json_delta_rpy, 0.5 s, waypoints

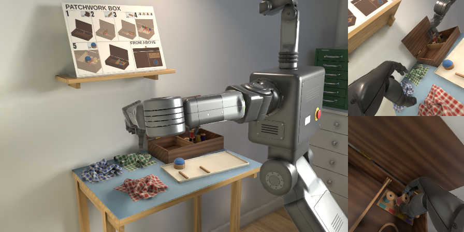R 568 -212 82, 12 -3 -99, 96 -24 12, 20, tips 15 29 125, 24 65 125, 6 63 126, -10 43 56, -22 42 51. L 463 278 201, 25 -23 -94, -69 64 -34, 73, tips 15 -2 125, 24 -90 126, 6 -91 125, -10 -40 66, -21 -39 60. Base. Camera -393 1082 604, 62 -74 -26, -77 -64 -2

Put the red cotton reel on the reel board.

{"right": {"position": {"x": 0.0, "y": -0.7, "z": -4.5}, "rotation": {"roll": 0.2, "pitch": 0.1, "yaw": 0.0}, "grip": 0.05, "thumb": {"thumb_x": 1.4, "thumb_y": 10.8, "thumb_z": -2.9}, "index": {"index_x": -0.9, "index_y": -5.7, "index_z": -1.4}, "middle": {"middle_x": -0.1, "middle_y": -4.2, "middle_z": -1.4}, "ring": {"ring_x": -0.2, "ring_y": -0.2, "ring_z": -0.1}, "little": {"little_x": 0.3, "little_y": 0.0, "little_z": -0.1}}, "left": {"position": {"x": -0.2, "y": -0.1, "z": 0.1}, "thumb": {"thumb_x": 0.1, "thumb_y": -0.1, "thumb_z": -0.1}, "index": {"index_x": 0.0, "index_y": -0.2, "index_z": 0.0}, "middle": {"middle_x": -0.1, "middle_y": -0.4, "middle_z": -0.1}, "ring": {"ring_x": 0.0, "ring_y": 0.1, "ring_z": -0.1}, "little": {"little_x": 0.2, "little_y": 0.0, "little_z": 0.0}}}
